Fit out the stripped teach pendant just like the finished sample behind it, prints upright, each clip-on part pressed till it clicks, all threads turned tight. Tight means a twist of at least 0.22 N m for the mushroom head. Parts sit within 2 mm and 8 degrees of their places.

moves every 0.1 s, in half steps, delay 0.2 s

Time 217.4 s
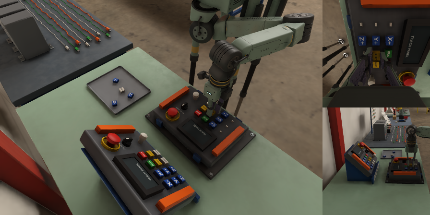C550 R544656376500600500424500435019e618605427

R500512500
R500512500
R500514500
R500518500
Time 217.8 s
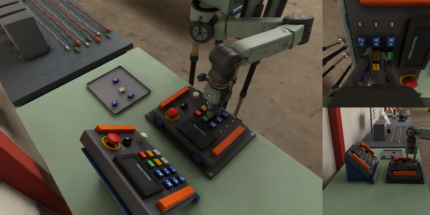C550 R544659376500600500424500435019e619606427

hold
hold
hold
R498508499
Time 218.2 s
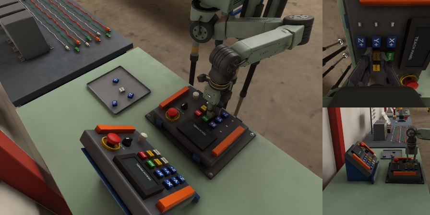C550 R544659377500600500424500435019e619607427

R498500499
R498498499
R500498500500500500500
hold
hold
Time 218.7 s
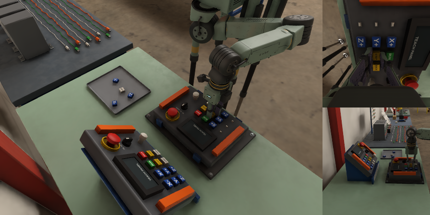C550 R544659376500600500424500435019e619607427

R498500499
R498502499500500500510
R498504499500500500504
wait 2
R500500500
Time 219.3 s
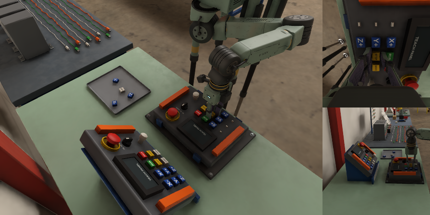C550 R544660376500600500424500435023e619607426

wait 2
R500482500
R499464502500500500504
R494458505
R483466509
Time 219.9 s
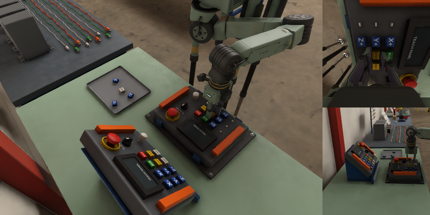C550 R544657376500600500424500435023e618606426

R457480520500502500500
R430494534500504500500
R407500547500506500500
R398500550500506500500e447474451
